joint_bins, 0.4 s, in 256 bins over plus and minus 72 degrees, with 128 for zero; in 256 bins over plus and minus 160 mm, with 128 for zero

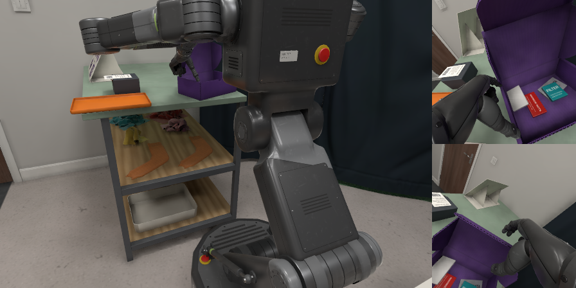R joints 117 25 -107 93 68 -43 63, 591 6 1070, 22 19 -96, 89 37 27, 76, tips 15 1 124, 24 93 125, 6 93 125, -10 40 66, -21 39 60. L joints 79 47 -86 123 37 -77 110, 486 122 909, 15 -35 -92, -92 -39 0, 73, tips 16 14 122, 15 -106 123, 6 -44 75, -10 -40 66, -21 -39 59. Torso joints 268. Base. Camera -610 444 1148, 83 -35 -44, -38 -93 2

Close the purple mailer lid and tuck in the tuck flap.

128 128 128 128 128 128 128 202 128 128 128 128 128 128 128 128 128 128 127 129 128 128 128 128 128 128 128 128 128 128 154 127 126 128 128 134 130 128 128 128 128 128 128 128 128 128 128 128 128 128
